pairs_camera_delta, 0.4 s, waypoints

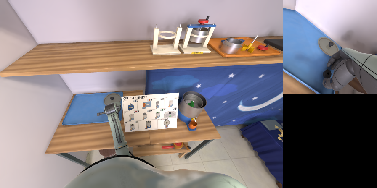R -221 168 923, 1 68 73, -10 -73 68, 44, tips 19 25 149, 31 88 150, 8 87 150, -13 48 80. Base. Head -30 47. Camera 1628, 0 -68 -73

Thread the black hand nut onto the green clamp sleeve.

position x=+0 y=+6 z=+6 rotation rx=+0.3 ry=-0.1 rz=+0.2 thumb thumb_x=+0 thumb_y=+0 thumb_z=+0 index index_x=+0 index_y=+0 index_z=+0 ring ring_x=+0 ring_y=+0 ring_z=-1 | base forward=+0 left=+0 turn_left=+0.0
